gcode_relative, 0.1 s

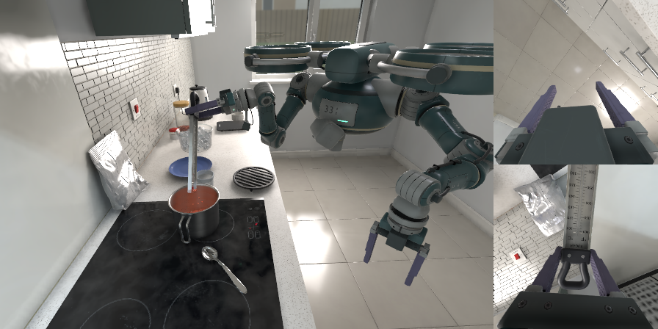R 486 -302 341, 73 -65 -22, 64 54 54, 53. L 397 295 63, 0 0 -100, 0 -100 0, 80. Camera 907 330 565, -63 -61 -48, -68 73 -2

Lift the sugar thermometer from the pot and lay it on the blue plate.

T1 G91 G1 X0.0 Y0.0 Z0.0 A0.2 B0.0 C0.0 S43.3
